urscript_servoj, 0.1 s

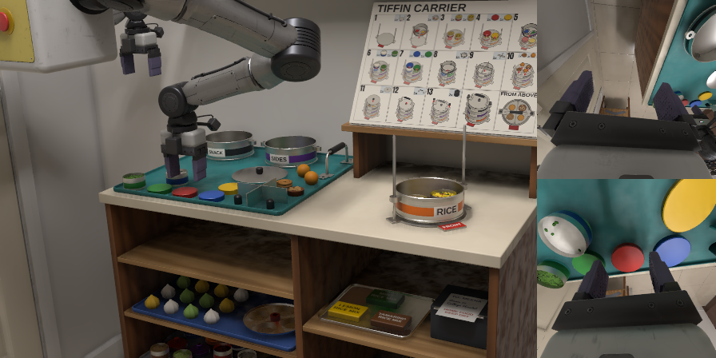R joints 64 26 -112 116 52 -73 94, 318 -71 55, 0 0 -100, 11 -99 0, 64. L joints 53 43 -50 92 64 -103 37, 559 300 238, 0 0 -100, 0 -100 0, 94. Torso joints 491. Base. Camera -860 -1215 532, 76 58 -29, 60 -80 -5
servoj([1.1111, 0.4605, -1.9596, 2.0175, 0.9098, -1.2692, 1.6339]) # right
rq_move(80) # right
servoj([0.9316, 0.7422, -0.8671, 1.6064, 1.1123, -1.8004, 0.6460]) # left
rq_move(0) # left
set_torso([0.491])
set_base([0.000, 0.000, 0.0000])

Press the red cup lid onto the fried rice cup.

servoj([1.1082, 0.4612, -1.9600, 2.0148, 0.9072, -1.2662, 1.6328]) # right
